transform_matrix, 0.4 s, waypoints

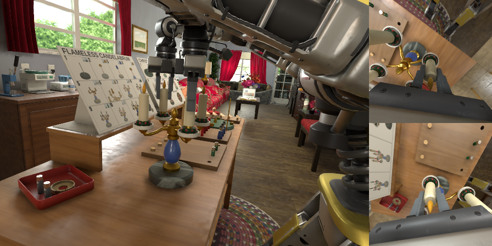R 505 -81 252, 0 0 -100, -84 -55 0, 27. L 365 47 253, 0 0 -100, -39 92 0, 27. Base. Camera 186 566 340, 34 -91 -24, -93 -36 7
right matrix: 0.547 -0.837 0.005 0.505 -0.837 -0.547 0.000 -0.081 0.002 -0.004 -1.000 0.252; gripper: 0.027
left matrix: -0.920 -0.391 0.000 0.365 -0.391 0.920 -0.004 0.047 0.001 -0.004 -1.000 0.253; gripper: 0.027
base: 0.000 0.000 0.000

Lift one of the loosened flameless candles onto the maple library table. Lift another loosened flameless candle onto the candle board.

right matrix: 0.995 -0.098 0.003 0.505 -0.098 -0.995 0.003 -0.081 0.003 -0.003 -1.000 0.252; gripper: 0.000
left matrix: -0.272 -0.962 0.003 0.365 -0.962 0.272 -0.002 0.047 0.002 -0.003 -1.000 0.252; gripper: 0.000
